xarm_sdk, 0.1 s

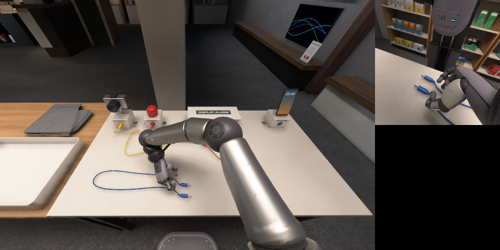R 331 43 44, -4 -59 -81, -100 8 0, 15, tips 14 20 91, 14 58 91, 5 37 62, -8 34 56. Base. Head 0 46. Camera 132 0 569, 69 0 -72, 0 -100 0
arm.set_servo_cartesian([330.8, 43.4, 44.3, -179.8, -36.3, -94.6])
arm.set_gripper_position(157)
arm.move_thumb(13.9, 20.1, 90.6)
arm.move_index(14.1, 58.5, 91.5)
arm.move_middle(5.0, 36.6, 62.4)
arm.move_ring(-8.3, 34.1, 56.1)
base.move(0.0, 0.0, 0.0)
head.move(0.0, 46.0)

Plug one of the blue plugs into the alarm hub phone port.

arm.set_servo_cartesian([327.2, 46.5, 43.1, -179.9, -36.2, -95.6])
arm.move_thumb(14.0, 20.3, 90.6)
arm.move_index(14.1, 58.3, 91.5)
arm.move_middle(5.0, 36.6, 62.5)
arm.move_ring(-8.3, 33.4, 56.2)
base.move(0.1, 0.0, 0.0)
